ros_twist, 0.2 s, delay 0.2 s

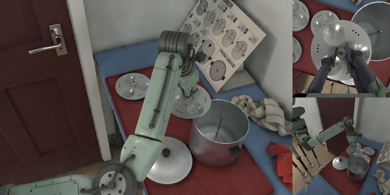R 867 -100 219, 31 -2 -95, -10 -99 -1, 20. Camera 351 -474 914, 44 49 -75, 74 -67 0

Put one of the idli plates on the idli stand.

twist: {linear: {x: 0.074, y: -0.204, z: -0.016}, angular: {x: 0.00, y: 0.00, z: -0.25}}
gripper: {position: 0.000}
